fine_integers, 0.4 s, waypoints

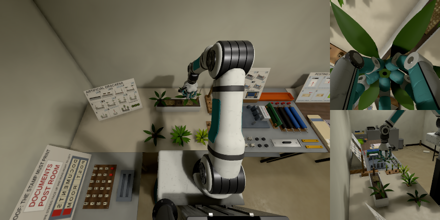R 622 8 298, -1 0 -100, 95 -31 -1, 13, tips 0 -15 143, 14 -5 144, 9 12 143, -9 11 143, -14 -5 143. Base. Head 0 57. Camera 13 187 1048, 54 0 -84, 0 -100 0
62204,767,29771,-25405,-18427,140,1319,0,-1492,14327,1392,-468,14357,884,1150,14270,-868,1143,14333,-1413,-491,14333,0,0,0,-8,10004

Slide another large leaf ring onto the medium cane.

67986,-6662,33041,-26029,-17588,219,0,0,-1311,14251,720,-215,14010,484,717,13971,-385,640,13924,-754,-238,13981,-13,-4,4,-8,10004
